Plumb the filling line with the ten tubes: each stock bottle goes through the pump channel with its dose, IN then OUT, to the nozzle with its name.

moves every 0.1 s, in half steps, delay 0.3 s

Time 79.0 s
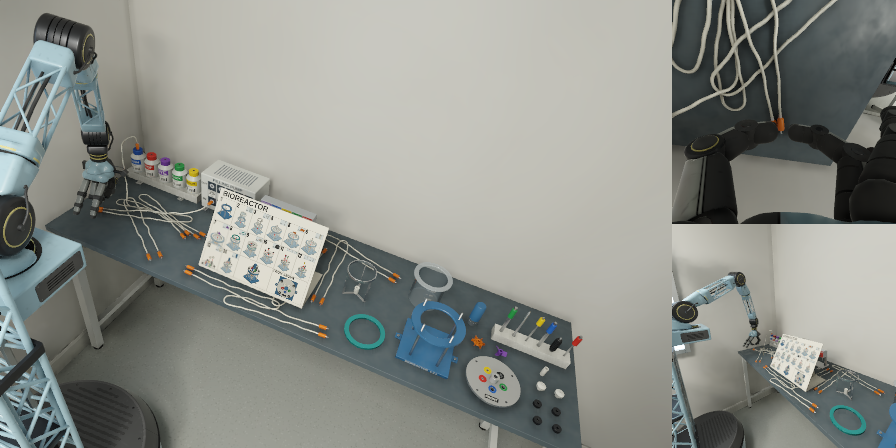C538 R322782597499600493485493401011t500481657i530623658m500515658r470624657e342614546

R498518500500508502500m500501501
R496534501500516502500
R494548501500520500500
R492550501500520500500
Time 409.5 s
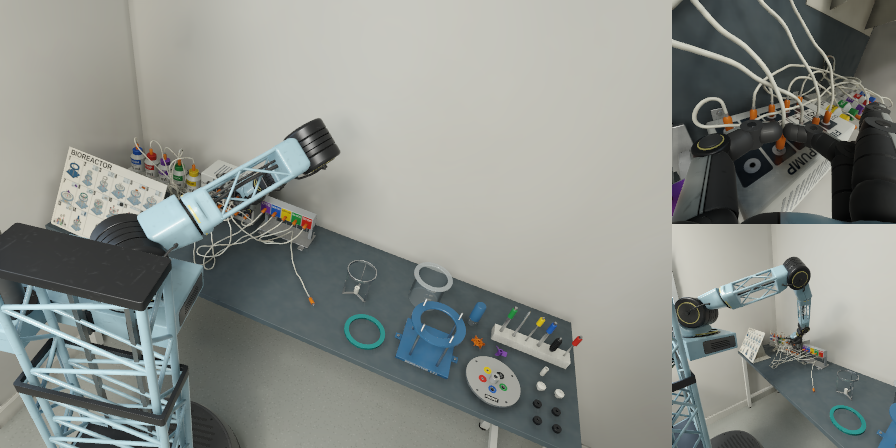C538 R444769605443576533427436522000t500486659i530610669m500509660r470606670e508638502

R513498520t500511493
R515494520m500484490
R519488519t500511493m500483489
R521484517
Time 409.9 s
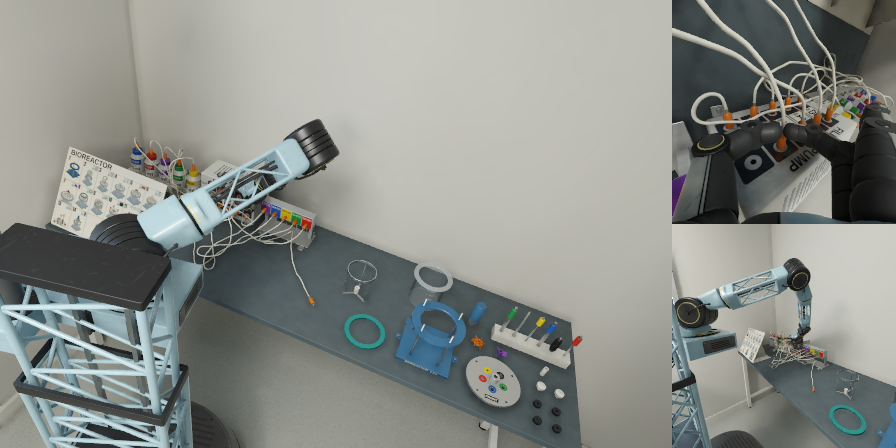C538 R445770607443575532427435522000t500486659i530610669m500509660r470609669e508639503

R519488517t500513492i500505496m500481488r500499501
R515492520t500514491m500480487
hold
R515494520t500515490i500505497m500479485r500498501
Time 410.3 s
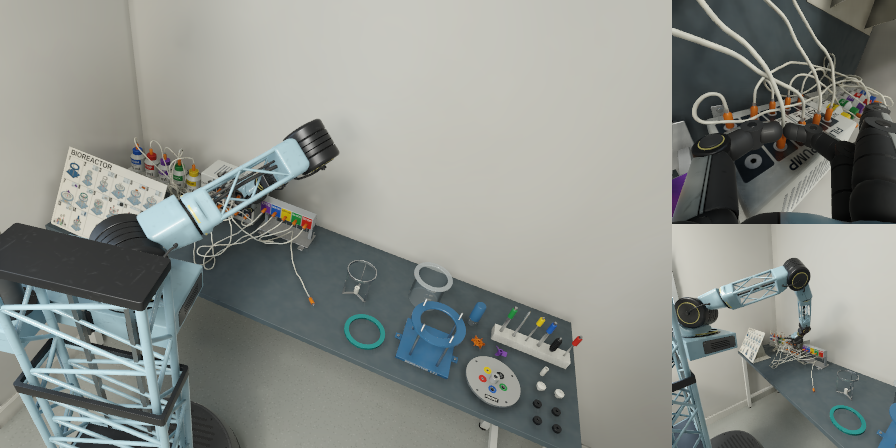C538 R445769607443576532427435522000t500486659i530610669m500509661r470610668e508639503

hold
Rt500516490m500477484r500498501
R515494518i500501499r500499501
R508496509t500510492i500503498m500484488r500504498
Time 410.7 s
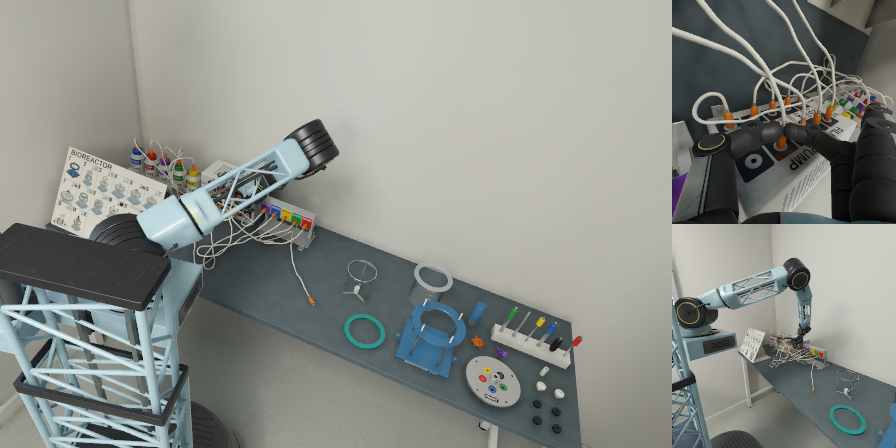C538 R446769607443575532427435522000t500487659i530612667m500509661r470608669e508639503

R502498500502500500500t500501496i500507494m500497495r500511493
R499498496t500494499i500510492m500507498r500515489
R501498496t500493499i500505495m500509499r500514489
R501496496t500493499i500508493m500510500
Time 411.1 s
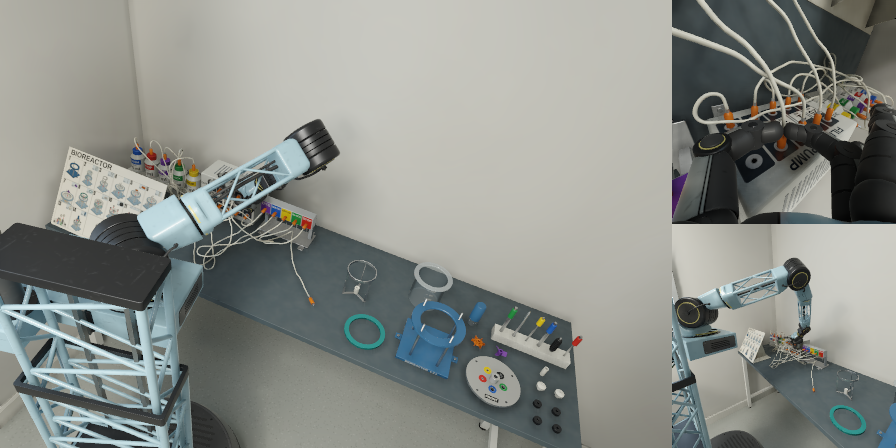C538 R446769607443575533427435522000t500487659i530615665m500509661r470608669e508639503

Rt500496500i500505496m500505501
Rt500499500
Rm500499500
Rm500499500
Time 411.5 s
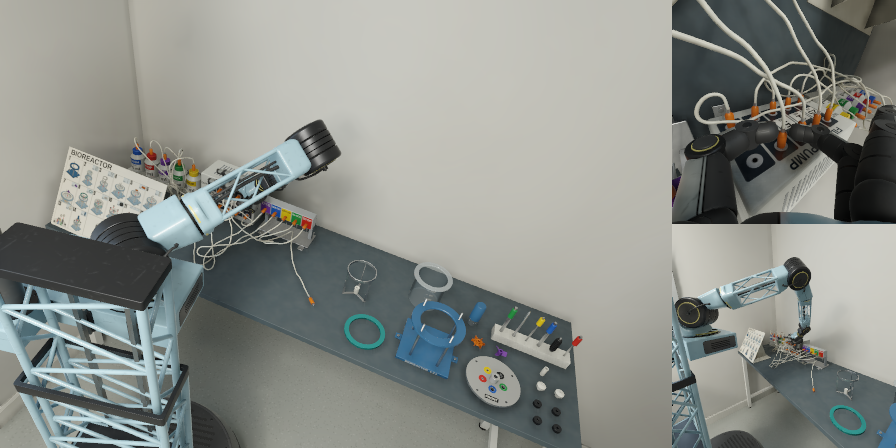C538 R446769606443575533427435521014t500480658i530621660m500518660r470624658e509639502

hold
R505492495t500499500m500501500
R516478485498500502500
R526462471
R534452460m500501500
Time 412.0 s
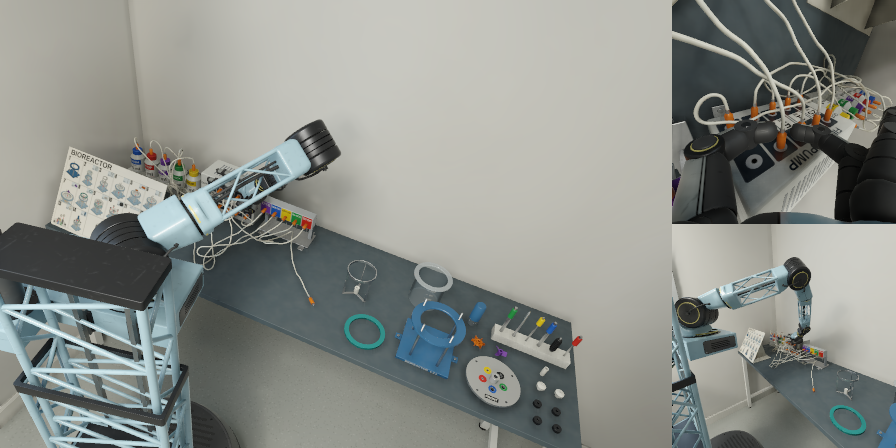C538 R446769606443575533427435521015t500480658i530625657m500518660r470625657e509639502

R540450445496502499500e507440446
R549454429490508500500e503432441
R558472422482520499500e494428448
R568496420471532499500e478430467
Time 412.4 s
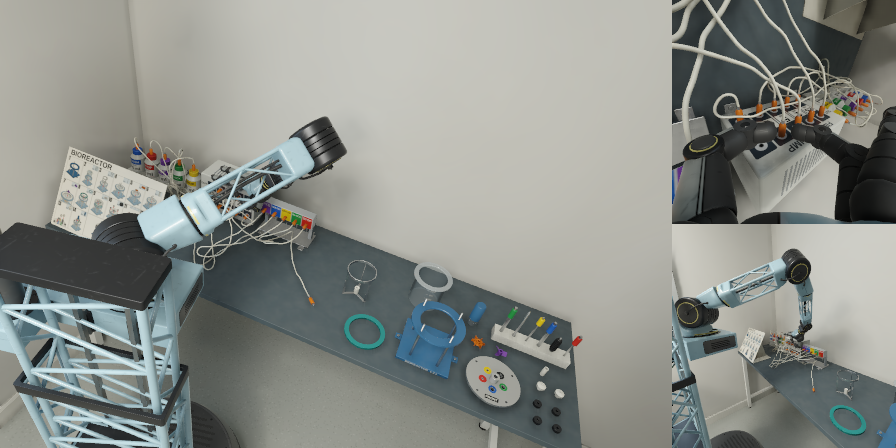C538 R450762600443575533427435522017t500479658i530625657m500519660r470625657e511633495

R573512423463540498500
R575518425463544496500
R575516425465548494500
R577516423465548494500
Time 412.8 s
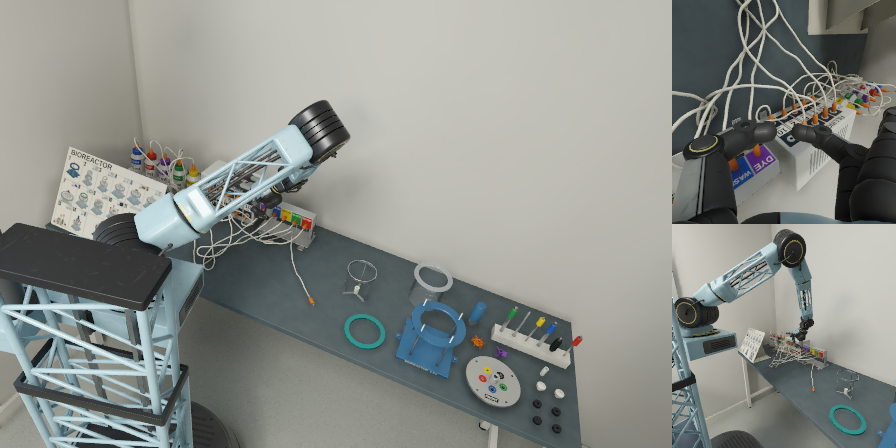C538 R465757582449581530433441545017t500479658i530625657m500519660r470625657e510618484

R575516423466548493500
R575518425468550493500
R575518423470552491500
R575518425472552488500
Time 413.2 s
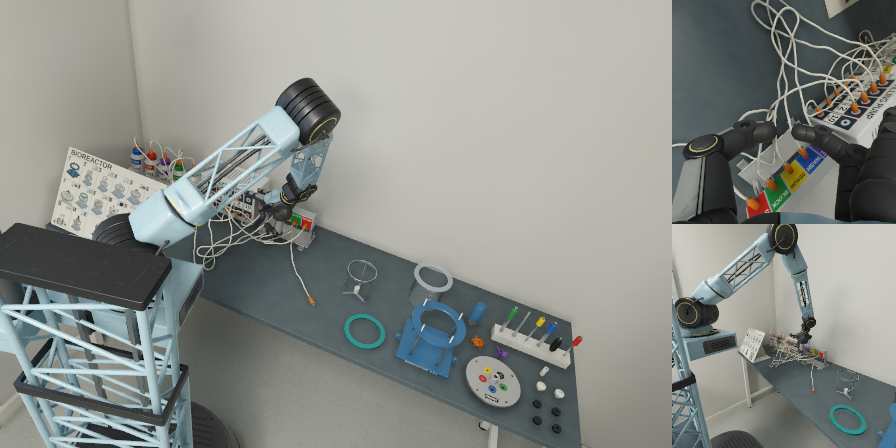C538 R479760568460588526451456575017t500479658i530625657m500519660r470625657e502606483

R575516425476552488500
R577518423478552487500
R577518423478554487500
R575520425480554487500
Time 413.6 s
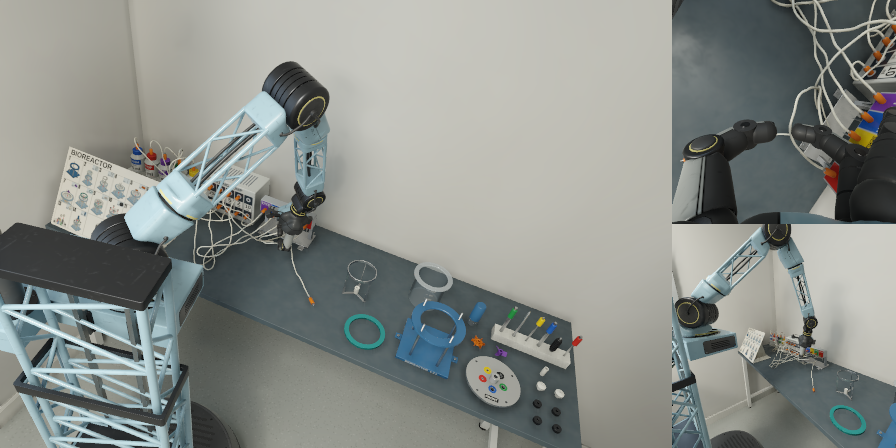C538 R497764549475595519487478597017t500479658i530625657m500519660r470625657e494598484

R573524427483554484500
R573530425485554484500
R564538435488548486500
R552546449490538487500
